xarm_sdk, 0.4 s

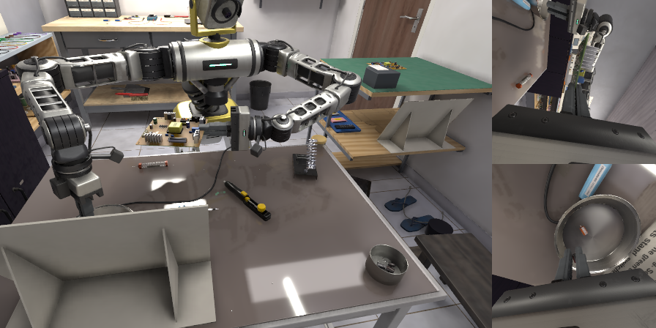R 469 -418 775, 5 -7 -100, 85 53 0, 8. L 367 -119 900, -24 -97 0, 0 0 100, 1. Base. Camera 1014 -243 1242, -77 29 -57, 34 94 3
right.set_servo_cartesian([468.9, -418.1, 774.9, 179.8, 5.1, 121.9])
right.set_gripper_position(65)
left.set_servo_cartesian([366.5, -119.5, 899.8, 89.8, -0.2, -13.9])
left.set_gripper_position(7)
base.move(0.0, 0.0, 0.0)

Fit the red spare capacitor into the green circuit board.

right.set_servo_cartesian([461.7, -406.9, 842.5, 170.6, -3.0, 113.6])
right.set_gripper_position(3)
left.set_servo_cartesian([366.4, -119.3, 899.9, 89.7, -0.1, -13.9])
left.set_gripper_position(0)
